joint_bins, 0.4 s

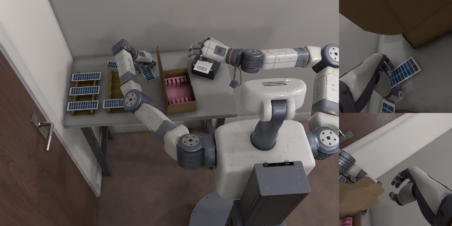R joints 101 21 -76 118 37 -40 48, 444 178 1143, 53 58 -62, 5 71 71, 20, tips 15 30 124, 23 65 125, 6 64 125, -10 40 66, -22 39 60. L joints 72 37 -48 32 92 -84 -82, 688 395 805, 6 4 -100, -35 94 1, 34, tips 15 -13 109, 15 -80 110, 6 -44 74, -10 -41 66, -21 -39 60. Torso joints 566. Base. Camera -432 289 2049, 56 0 -83, -5 -100 -4

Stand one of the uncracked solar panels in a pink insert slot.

128 128 128 127 128 128 128 54 128 128 128 128 128 128 128 128 128 128 128 128 128 128 128 126 126 129 123 128 130 124 69 129 123 126 129 132 126 128 128 128 128 128 128 128 128 128 128 128 128 128
